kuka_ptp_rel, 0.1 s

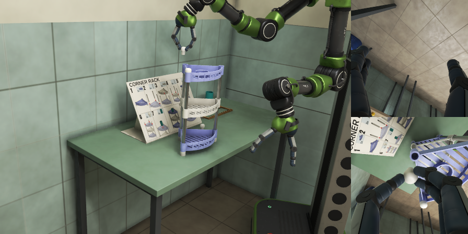R joints -36 48 72 -18 -82 -156, 658 160 451, 4 0 -100, -99 -16 -3, 14, tips 0 -16 145, 12 15 146, -12 15 146. L joints 50 -15 110 -27 -105 -44, 244 489 147, 22 24 -95, -97 -8 -24, 126, tips 0 75 145, 12 -74 147, -12 -74 147. Torso joints 734. Base. Camera 360 1624 660, 20 -92 -34, -97 -23 5

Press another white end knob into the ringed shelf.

R: PTP_REL {A1 0.06, A2 -0.15, A3 0.46, A4 0.05, A5 -0.28, A6 -0.15}
R: GRIP(0.2)
